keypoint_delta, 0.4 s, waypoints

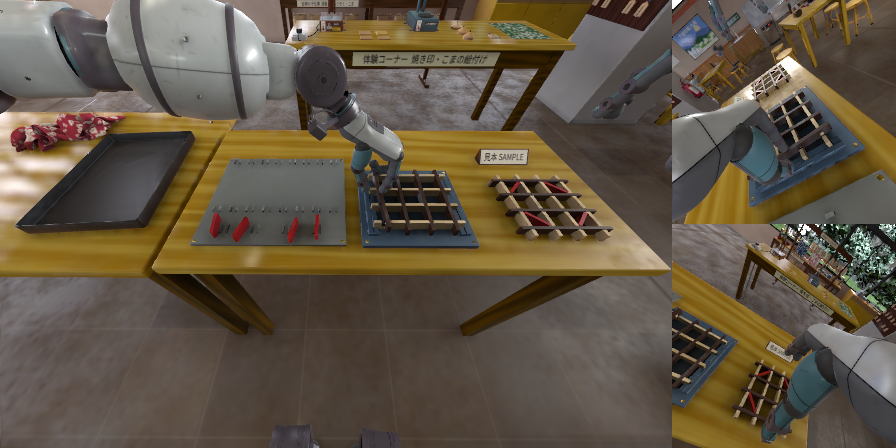R 465 181 322, 0 100 0, 4 0 100, 119, tips 21 -14 152, 30 130 154, 6 130 155. L 88 361 394, 1 100 0, -100 1 -1, 7, tips 22 -41 153, 23 -82 157, 9 -54 93. Base. Head 3 52. Camera 422, 0 79 61, 100 0 0

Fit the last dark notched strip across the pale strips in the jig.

R500500500t500500500i500500500m500500500 L502500490502500501493501501t500500500i501506498m500500500 B500500500
